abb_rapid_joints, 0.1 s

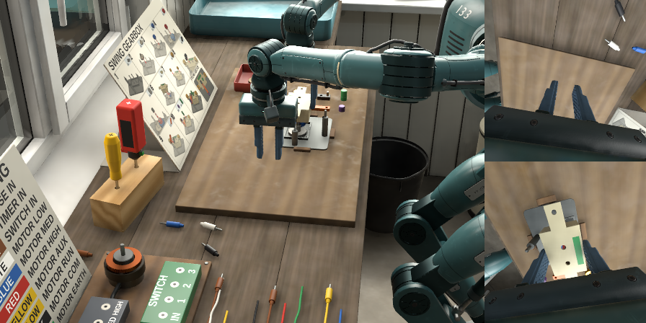R joints 92 12 -93 84 92 -87 -17, 468 7 101, 0 0 -100, 100 -1 0, 57. L joints 118 50 -124 92 -72 79 124, 493 304 142, -1 0 -100, 100 -1 -1, 27. Torso joints 291. Base. Camera 288 1635 973, 16 -83 -54, -98 -18 -2
T_ROB_R: MoveAbsJ [91.5,11.8,-93.3,84.2,91.8,-87.1,-17.4], vmax, fine, tool0;
T_ROB_R: g_MoveTo 57.4;
T_ROB_L: MoveAbsJ [117.9,50.2,-123.8,92.0,-72.5,78.6,124.2], vmax, fine, tool0;
T_ROB_L: g_MoveTo 26.8;
Set_torso [291.3];
Set_base [0.0,0.0,0.0];

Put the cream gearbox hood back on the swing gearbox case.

T_ROB_R: MoveAbsJ [89.3,11.7,-94.4,83.9,89.8,-85.2,-17.4], vmax, fine, tool0;
T_ROB_R: g_MoveTo 47.7;
